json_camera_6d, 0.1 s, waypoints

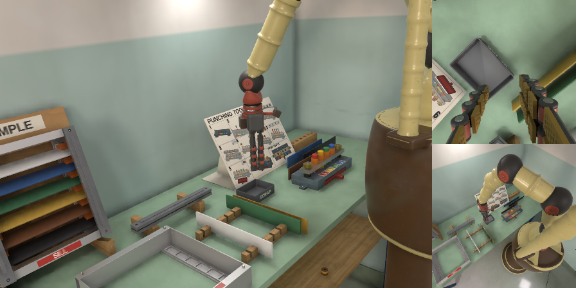R 136 61 1346, 8 94 33, 13 32 -94, 44. Base. Camera 1483, -7 -94 -33
{"arm": {"position": [0.136, 0.061, 1.346], "rotation": [0.988, -0.121, 0.097, 0.131, 0.319, -0.939], "gripper": 0.044}, "base": [0.000, 0.000, 0.000]}

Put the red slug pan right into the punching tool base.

{"arm": {"position": [0.082, 0.072, 1.328], "rotation": [0.963, -0.152, 0.221, 0.258, 0.298, -0.919], "gripper": 0.044}, "base": [0.000, 0.000, 0.000]}
